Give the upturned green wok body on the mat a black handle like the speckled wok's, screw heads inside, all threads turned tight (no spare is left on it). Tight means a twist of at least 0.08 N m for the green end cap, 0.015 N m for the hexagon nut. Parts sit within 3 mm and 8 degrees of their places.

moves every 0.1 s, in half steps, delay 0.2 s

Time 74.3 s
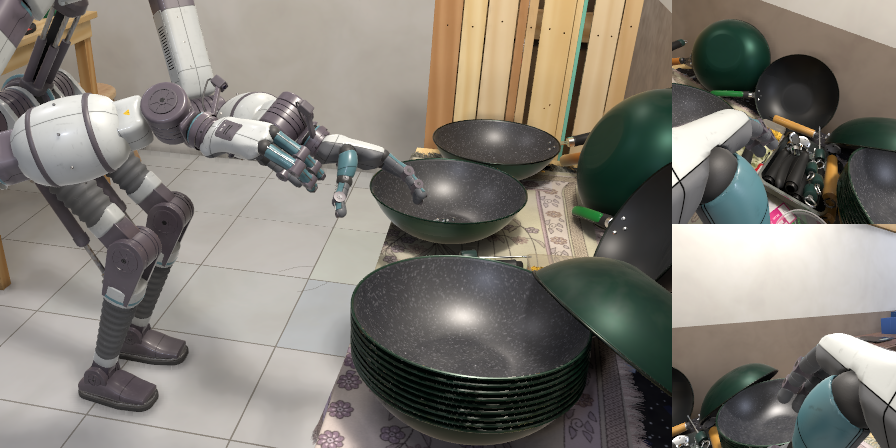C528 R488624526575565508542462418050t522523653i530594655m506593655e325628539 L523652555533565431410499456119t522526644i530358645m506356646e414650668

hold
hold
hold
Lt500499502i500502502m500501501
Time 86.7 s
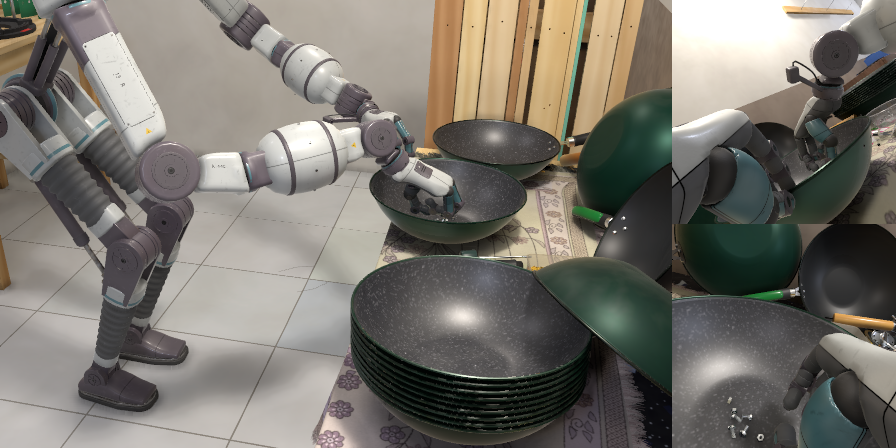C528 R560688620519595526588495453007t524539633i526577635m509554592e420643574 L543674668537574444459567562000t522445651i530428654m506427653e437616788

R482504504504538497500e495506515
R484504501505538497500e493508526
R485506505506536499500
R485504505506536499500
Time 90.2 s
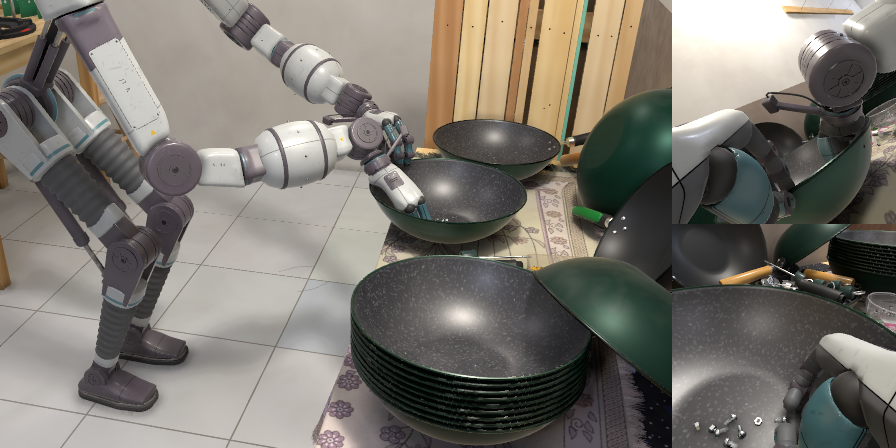C528 R554697622542590514528502404007t524539633i526578635m509554592e417648597 L543674667537574444459567562000t522445651i529428654m506427653e437616788

R500502500
hold
R500502500
R500504500
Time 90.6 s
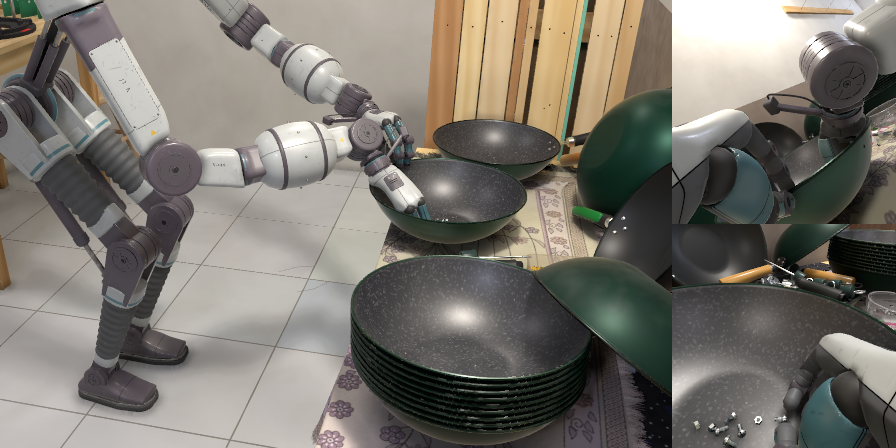C528 R555697622542590514528502404007t524539633i526578635m509554592e417648597 L543674668537574444459567562000t522445651i529428654m506427653e437616788

hold
R500502500
R500502500
R500504500m500500501
hold
R500500500
hold
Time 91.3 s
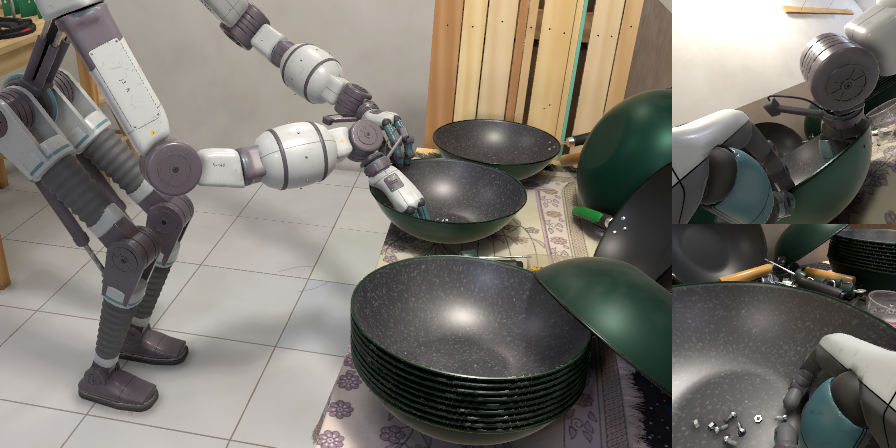C528 R555698622542590514528502404007t524538633i526578635m509554593e418648597 L543674668537574444459567562000t522445651i529428654m506427653e437616788

Rm500501500
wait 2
Rm499501500
hold
R500500498
R500500498500498502500m500499500
hold
R502500498
hold
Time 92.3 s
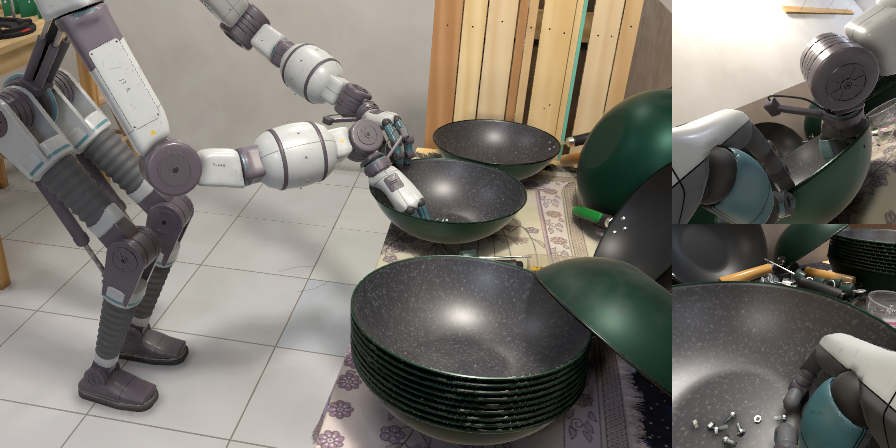C528 R554698622541590515529502404007t524538633i526578635m508554593e418648597 L543674667537574444459567562000t522445651i529428654m506427653e437616788

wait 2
R500502500
hold
R500504500
Rm501500500
R500500500
hold
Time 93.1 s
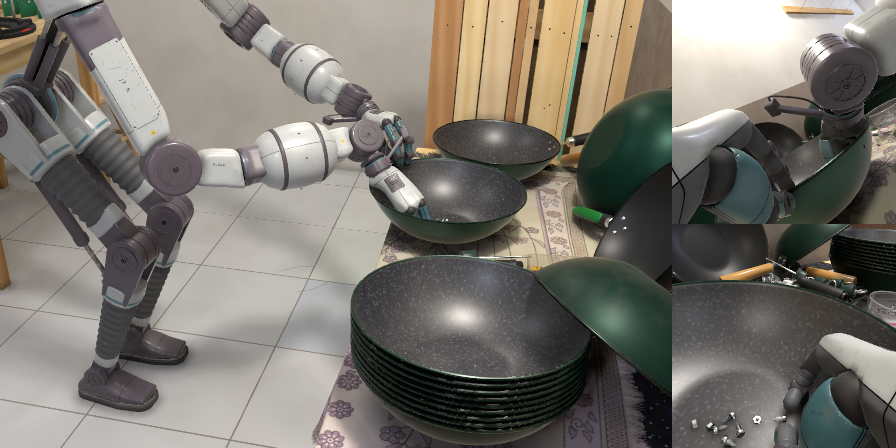C528 R555698622541590515529502404007t524538633i526578635m508554593e418648597 L543674668537574444459567562000t522445651i529428654m506427653e437616788

Rm500501501
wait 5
R500504500
hold
hold
R500502498500500498500
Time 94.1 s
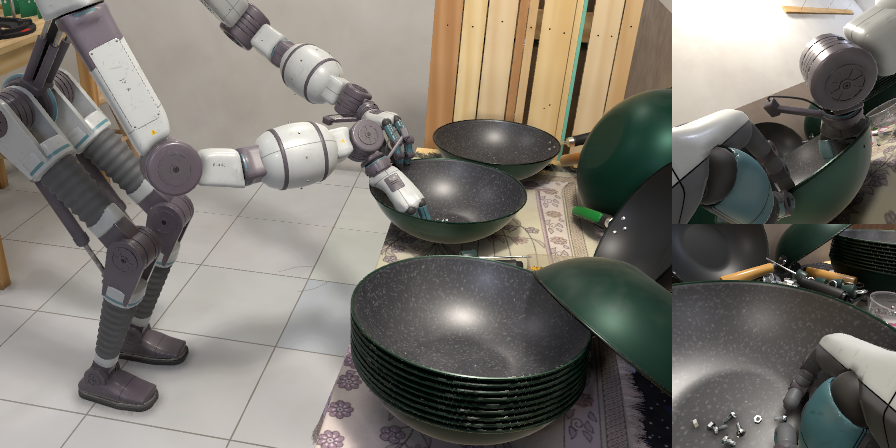C528 R555698622541590514529502404007t524538633i526578635m509554593e418648597 L543674668537574444459567562000t522445651i529428654m506427653e437616788

R500500498497500496500
R500502500
hold
R500504500500500498500
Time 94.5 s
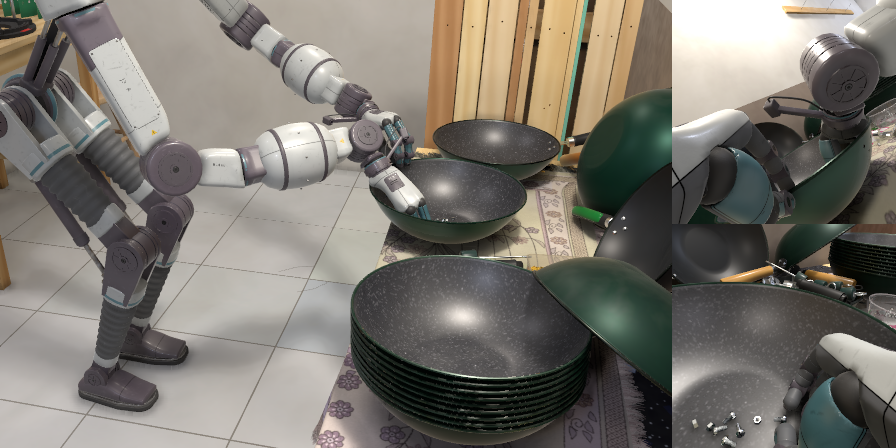C528 R555698622541590513529500404007t524538633i526578635m509555593e418648597 L543674668537574444459567562000t522445651i529428654m506427653e437616788

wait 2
R502502502494492509500
R504500501487484519500m500500499
R509498502486482523500
R507498503485482525500
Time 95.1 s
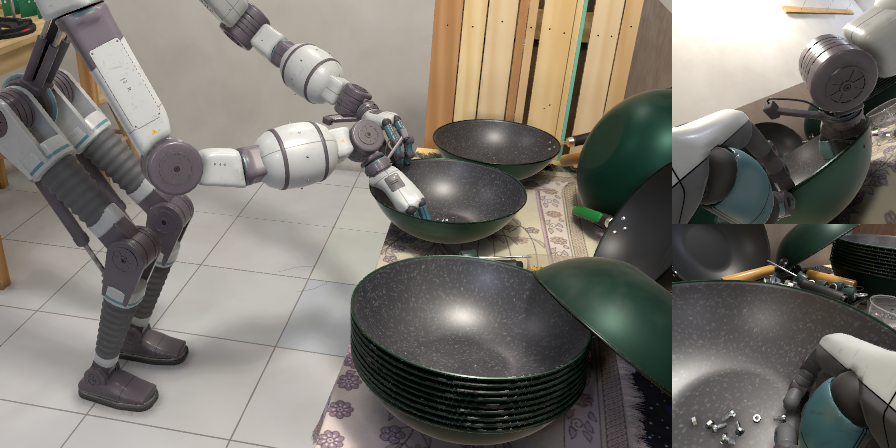C528 R555698622536593511533499406007t524538633i526578635m509555593e421647596 L543674667537574444459567562000t522445651i529428654m506427653e437616788

R509494502485480525500
R507496503485480525500
R507496503487480525500 Lt503485494
R507498503487482525500
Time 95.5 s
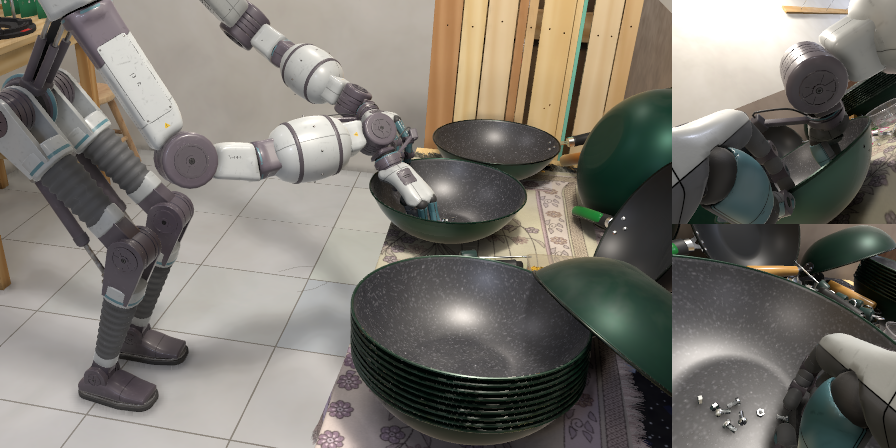C528 R555698622516599504547496412007t524538633i526578635m509555593e429642596 L543674667537574444459567562000t522445651i529428654m506427653e437616788

R504498501491490516500
R502498502
hold
hold
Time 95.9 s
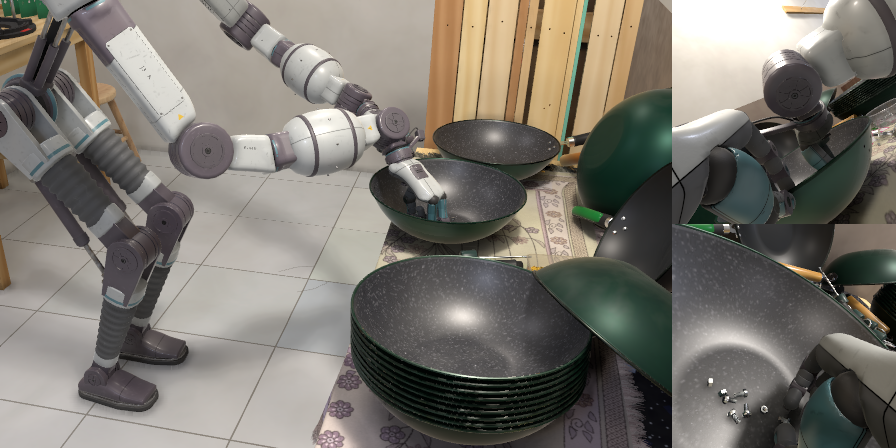C528 R556698622502600498556497417007t524538633i526578635m509555593e434639597 L543674668537574444459567562000t522445651i529428654m506427653e437616788

hold
R500502500
R500504500
hold
R500502500
